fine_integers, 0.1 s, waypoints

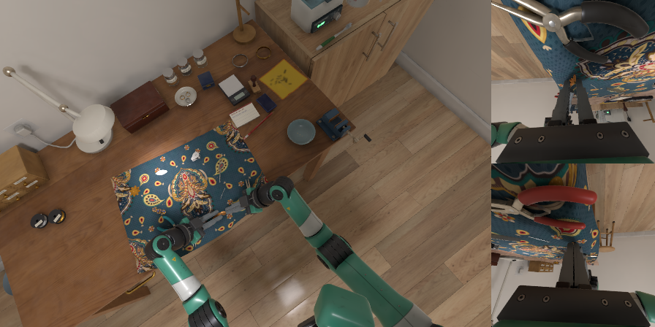R 545 71 771, 21 73 -65, -96 28 0, 0. L 551 119 766, 14 -69 -71, 98 20 0, 11. Base. Camera 360 3 1697, 32 -7 -95, -48 -87 -10
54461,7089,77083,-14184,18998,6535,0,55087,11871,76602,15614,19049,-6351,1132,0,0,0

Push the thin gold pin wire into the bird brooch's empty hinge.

54336,6902,77065,-14219,18884,6604,175,55002,11470,76489,15766,18860,-6573,614,-1,7,-6
